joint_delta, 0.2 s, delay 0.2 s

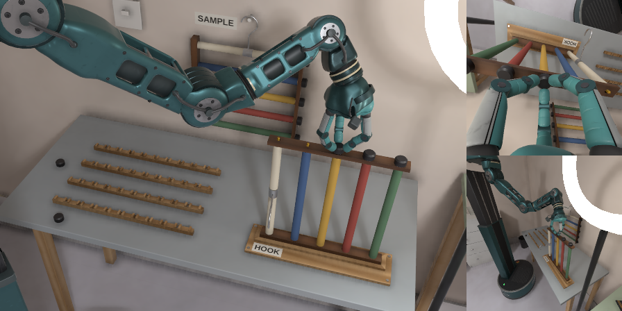R joints 14 44 73 -31 -91 -132, 599 -191 1072, 0 1 -100, -35 94 1, 17, tips 0 -17 152, 15 8 151, -14 8 152. Torso joints 806. Base. Camera -105 -744 1759, 46 61 -64, 80 -59 2

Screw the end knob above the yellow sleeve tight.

R488635210410327972485t500504499i495498498m506497498 B500500500
